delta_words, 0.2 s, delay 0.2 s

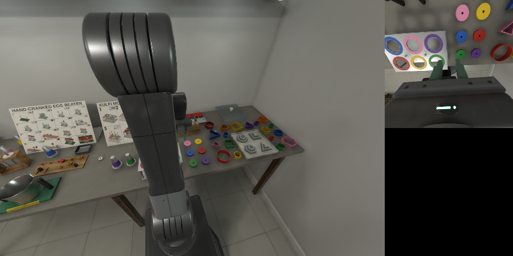R -63 493 494, 0 100 0, 96 0 27, 31. Base. Camera 685, 0 65 76, 100 0 0

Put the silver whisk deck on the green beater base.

R right 0 tipaway 0 B500445500
